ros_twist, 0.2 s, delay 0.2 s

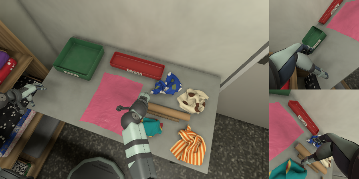R 596 -183 182, 0 0 -100, 100 1 0, 73, tips 13 -3 105, 17 80 107, 3 85 105, -10 85 102. L 448 322 203, 0 0 -100, -100 0 0, 81, tips 13 10 103, 18 -89 104, 3 -89 105, -11 -90 102. Base. Camera 332 -249 957, 39 15 -91, 34 -94 -1

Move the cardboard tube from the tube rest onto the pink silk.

right_twist: {linear: {x: 0.055, y: -0.134, z: -0.093}, angular: {x: 0.00, y: 0.00, z: 0.00}}
right_gripper: {position: 0.072}
right_thumb: {thumb_x: 0.000, thumb_y: -0.047, thumb_z: -0.007}
right_index: {index_x: 0.000, index_y: 0.019, index_z: -0.006}
right_middle: {middle_x: 0.000, middle_y: 0.000, middle_z: 0.000}
right_ring: {ring_x: 0.000, ring_y: -0.005, ring_z: 0.000}
left_twist: {linear: {x: 0.000, y: 0.000, z: 0.000}, angular: {x: 0.00, y: 0.00, z: 0.00}}
left_gripper: {position: 0.081}
left_thumb: {thumb_x: 0.000, thumb_y: 0.000, thumb_z: 0.000}
left_index: {index_x: 0.000, index_y: 0.000, index_z: 0.000}
left_middle: {middle_x: 0.000, middle_y: 0.000, middle_z: 0.000}
left_ring: {ring_x: 0.000, ring_y: 0.000, ring_z: 0.000}
cmd_vel: {linear: {x: 0.000, y: 0.000}, angular: {z: 0.00}}
